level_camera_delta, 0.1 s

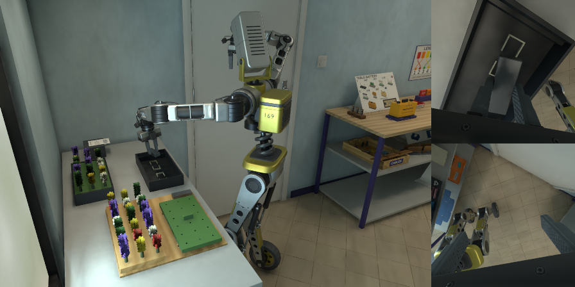R 115 364 1923, 0 100 0, 45 0 89, 110. L -326 731 1524, 12 99 1, 78 -10 62, 30. Base. Camera 839, 0 41 91, 100 0 0

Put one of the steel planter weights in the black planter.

R500500500 L494517525501516499490 B500500500
